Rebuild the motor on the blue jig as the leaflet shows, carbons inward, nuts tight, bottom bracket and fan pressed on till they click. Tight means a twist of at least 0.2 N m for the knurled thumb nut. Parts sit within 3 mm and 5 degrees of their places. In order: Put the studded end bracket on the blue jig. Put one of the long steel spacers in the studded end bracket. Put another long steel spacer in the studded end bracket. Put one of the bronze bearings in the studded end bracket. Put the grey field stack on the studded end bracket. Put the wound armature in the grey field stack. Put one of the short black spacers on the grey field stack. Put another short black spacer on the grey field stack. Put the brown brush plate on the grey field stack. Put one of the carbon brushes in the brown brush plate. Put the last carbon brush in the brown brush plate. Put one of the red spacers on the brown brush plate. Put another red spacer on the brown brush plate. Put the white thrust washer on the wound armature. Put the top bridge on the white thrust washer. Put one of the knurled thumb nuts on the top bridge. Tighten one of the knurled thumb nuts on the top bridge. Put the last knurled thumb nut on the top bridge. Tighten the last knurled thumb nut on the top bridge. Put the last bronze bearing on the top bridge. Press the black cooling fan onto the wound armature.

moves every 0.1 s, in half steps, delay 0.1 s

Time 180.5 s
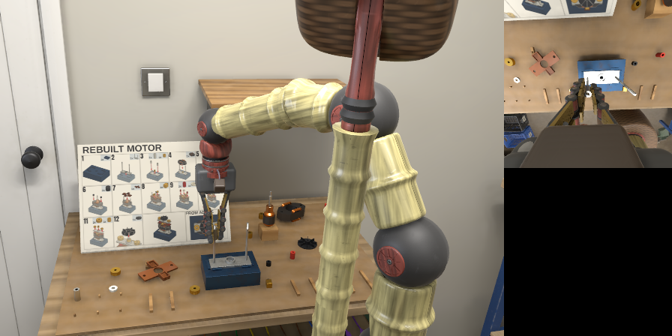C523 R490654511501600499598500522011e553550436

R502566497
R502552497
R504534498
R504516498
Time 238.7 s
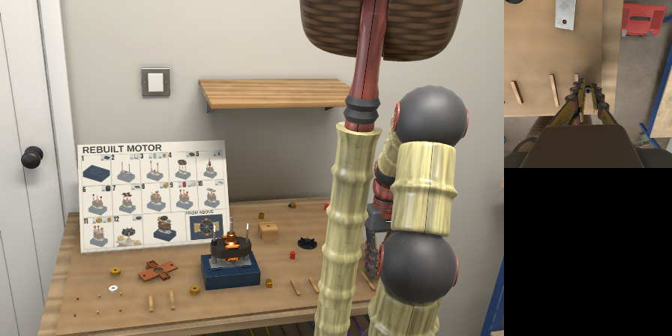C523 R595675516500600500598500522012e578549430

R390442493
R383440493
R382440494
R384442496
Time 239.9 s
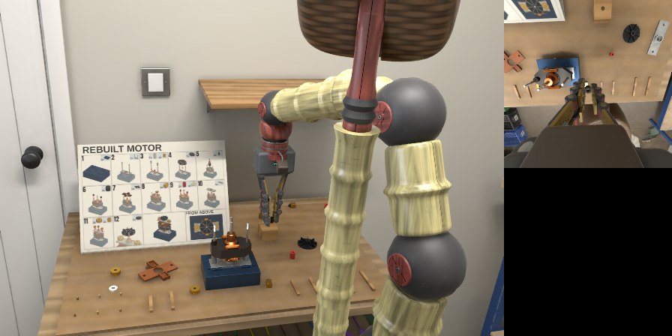C523 R522639516501600500598499522012e567545425

R451476499
R478488499
hold
hold
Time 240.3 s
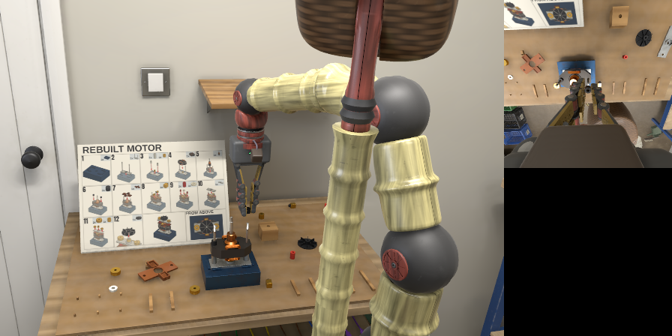C523 R510634516500600500598500522012e563545428

hold
hold
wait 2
R504498501
hold
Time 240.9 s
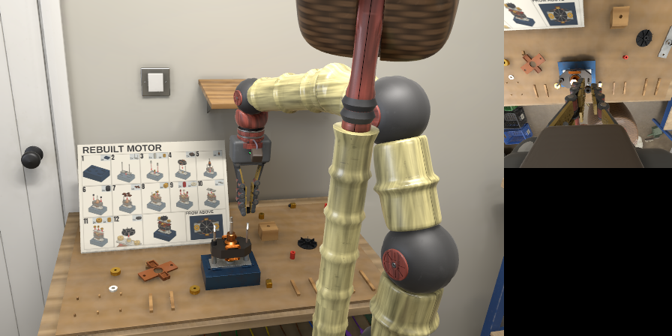C523 R510634517500600500598500522012e563545428

hold
R504496498
hold
R504502498
R504514495
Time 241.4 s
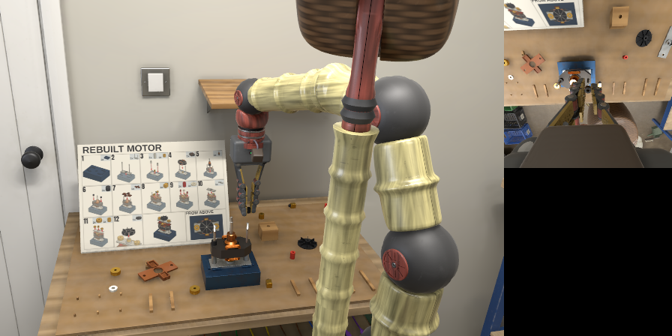C523 R510634517500600500598500522012e563545428

R505524494
R505526494498500499500
R504522495
R502516497
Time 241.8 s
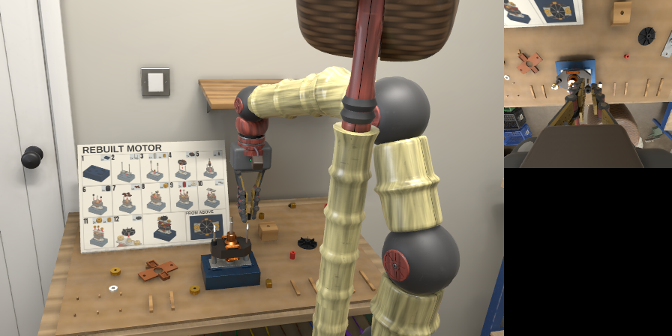C523 R511639516500600499598500522012e563546429

R504510498
R504502498
hold
hold
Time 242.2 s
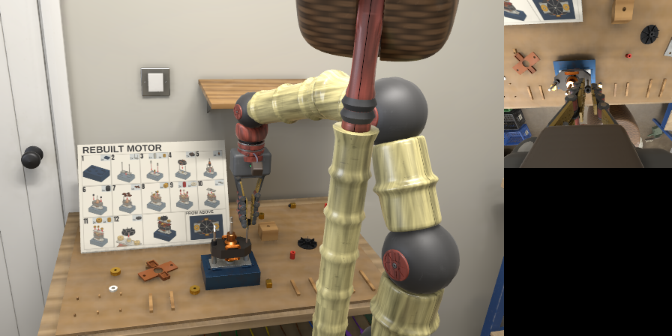C523 R511642515501600499598500522012e563546429

hold
R503516500
R503530500
R501524498
R501506498
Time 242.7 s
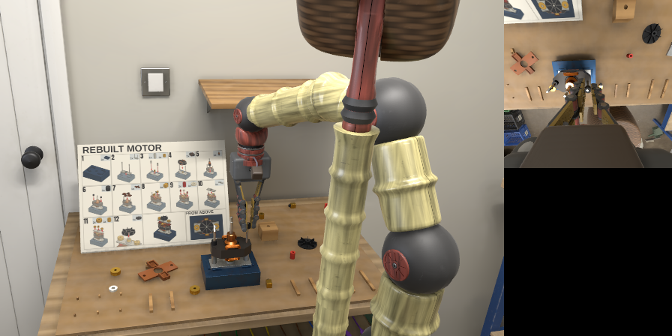C523 R511646515501600499598500522011e562547430

hold
hold
hold
R503496500
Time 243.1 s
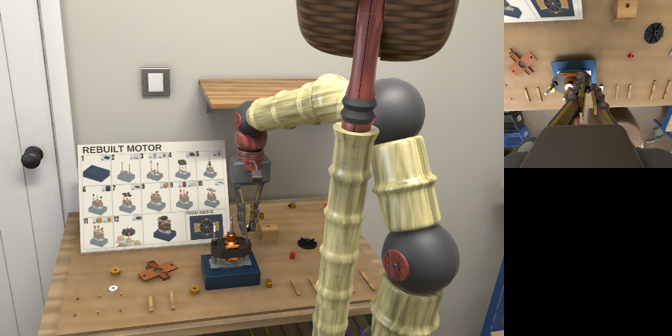C523 R511647515501600499598500522011e562547430

R503502500
R503514500
R504526498
R504532498
R504528498
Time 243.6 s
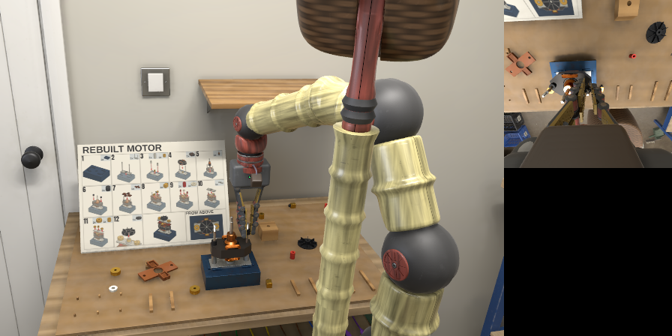C523 R511650515501600499598500522011e562547431

R501520498
R501510498502500501504
hold
R503500500
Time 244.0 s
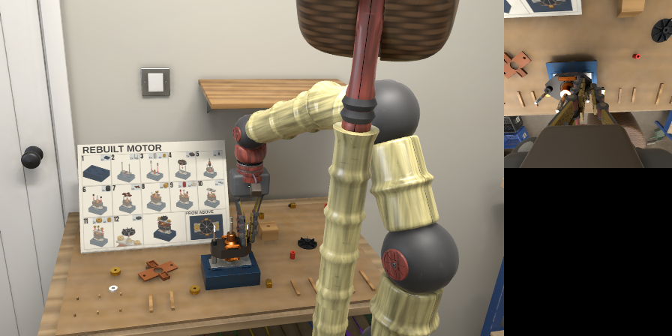C523 R511655515500600500598500522011e561548432

hold
hold
hold
hold
R503500500498500499510
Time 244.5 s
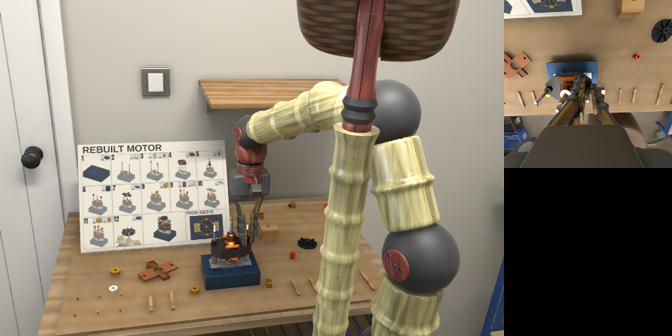C523 R511655515500600500598500522011e561548432

R503500500498500499509
R501500498500500500500
R501500498
R503490500
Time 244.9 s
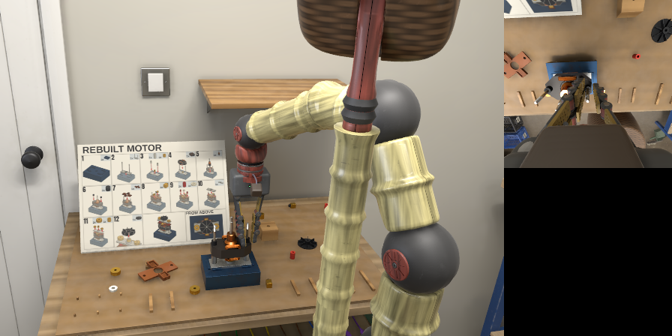C523 R511655515500600500598500522019e561548432

R503472500
R503444500
R502414497
R502410497
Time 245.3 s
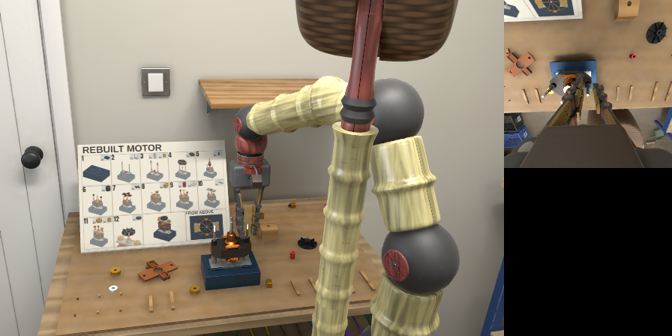C523 R511647515500600500598500522020e562547430

R498426499500498500500
R487448500498494499540
R472460501498490499540
R453476500500484500540
